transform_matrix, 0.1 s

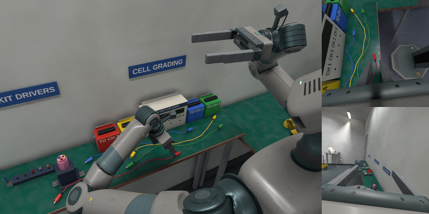R 383 80 580, 33 94 -7, 94 -33 0, 128. L 488 87 72, 4 -45 -89, -100 -9 0, 29. Camera -83 455 820, 70 -38 -61, -46 -89 3
right matrix: 0.022 0.945 0.326 0.383 0.068 -0.327 0.943 0.080 0.997 0.001 -0.072 0.580; gripper: 0.128
left matrix: 0.079 -0.996 0.043 0.488 -0.888 -0.090 -0.451 0.087 0.453 -0.003 -0.892 0.072; gripper: 0.029

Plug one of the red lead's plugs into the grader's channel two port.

right matrix: 0.022 0.945 0.327 0.383 0.069 -0.328 0.942 0.080 0.997 0.001 -0.072 0.580
left matrix: 0.095 -0.994 0.050 0.490 -0.886 -0.107 -0.450 0.078 0.453 -0.002 -0.891 0.061
